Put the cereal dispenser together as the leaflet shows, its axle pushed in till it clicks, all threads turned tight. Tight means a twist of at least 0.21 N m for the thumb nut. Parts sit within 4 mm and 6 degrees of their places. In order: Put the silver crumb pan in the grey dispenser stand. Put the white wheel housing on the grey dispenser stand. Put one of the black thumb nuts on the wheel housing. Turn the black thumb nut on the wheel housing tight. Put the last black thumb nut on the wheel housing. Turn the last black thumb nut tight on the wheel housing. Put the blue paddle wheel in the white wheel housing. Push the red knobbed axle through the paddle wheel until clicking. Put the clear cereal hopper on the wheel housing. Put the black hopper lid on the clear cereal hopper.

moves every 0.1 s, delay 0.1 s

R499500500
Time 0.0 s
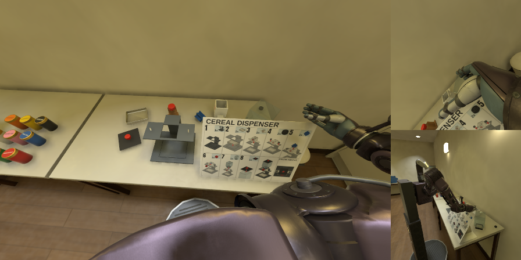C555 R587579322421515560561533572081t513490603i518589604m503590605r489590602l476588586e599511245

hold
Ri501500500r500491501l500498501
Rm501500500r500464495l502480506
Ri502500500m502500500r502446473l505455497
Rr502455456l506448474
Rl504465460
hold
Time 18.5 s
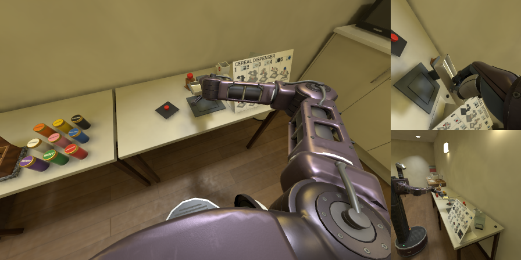C555 R513605371526587542466467588000t514539602i520545605m505543602r491536547l482535542e576565310

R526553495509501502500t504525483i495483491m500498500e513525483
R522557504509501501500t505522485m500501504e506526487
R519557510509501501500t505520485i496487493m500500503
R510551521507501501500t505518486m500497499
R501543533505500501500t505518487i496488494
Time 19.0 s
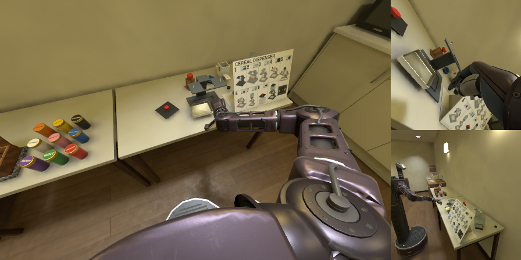C555 R525632372525580555469453582000t513550598i519539603m504535599r491536547l482535542e577579305

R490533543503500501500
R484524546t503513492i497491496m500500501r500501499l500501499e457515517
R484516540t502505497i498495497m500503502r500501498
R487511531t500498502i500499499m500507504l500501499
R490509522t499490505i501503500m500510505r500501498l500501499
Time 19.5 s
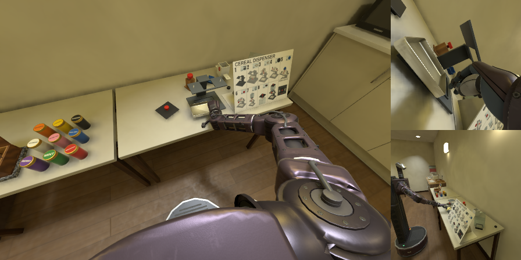C556 R520647392524578558469450581000t513549599i520539603m504536599r491537546l481536542e558587310

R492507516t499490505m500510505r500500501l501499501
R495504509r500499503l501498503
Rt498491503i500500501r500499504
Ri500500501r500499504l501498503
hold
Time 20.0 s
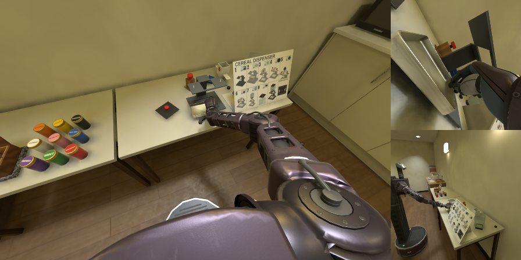C555 R518650398524578558469450581000t513547600i521542604m504538600r491536548l482535544e552589312

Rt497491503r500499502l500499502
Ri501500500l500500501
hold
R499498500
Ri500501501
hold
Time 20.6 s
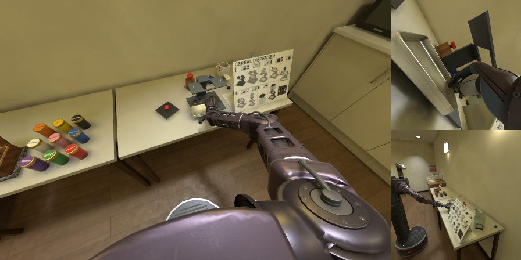C555 R518650398524578558470450581000t514546600i522542604m504538600r491535551l482534546e551589312

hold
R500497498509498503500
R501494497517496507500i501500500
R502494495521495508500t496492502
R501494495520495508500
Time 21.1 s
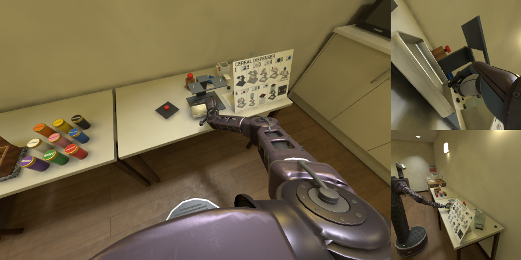C555 R518648398516567572471433569000t514546600i523542605m504538600r491535551l482534546e553593309

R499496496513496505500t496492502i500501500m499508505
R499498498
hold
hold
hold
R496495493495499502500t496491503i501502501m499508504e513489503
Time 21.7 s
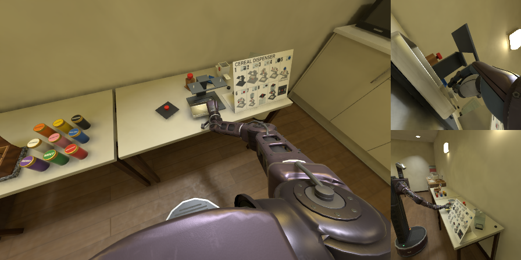C555 R518647398510559580472425559000t513545600i522542605m504539601r491535551l482534546e552596307

R493490486489497505500t496484504i502508502m499512504r500500502l500500501e526483503
R490488480483496507500t496477504i503514502m499517504r500498503l501499504
R487489478480495508500t496477503i500512500m500516502
R485492479479494508500t499486501i499511500r500499503
R484495481479494508500t501494500i498506499m501504500l500500501
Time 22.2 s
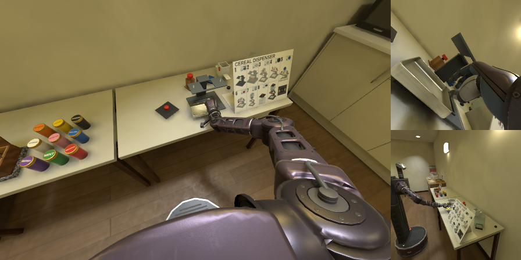C555 R513643389499578563475439575020t509523604i524554606m503557605r492533554l482533549e565586308

R486497484481495507500i499503500m502501500
R490498487485497505500t502500500i498500499r500501501
R494499492492498503500m501499500
R497499497497499501500
hold
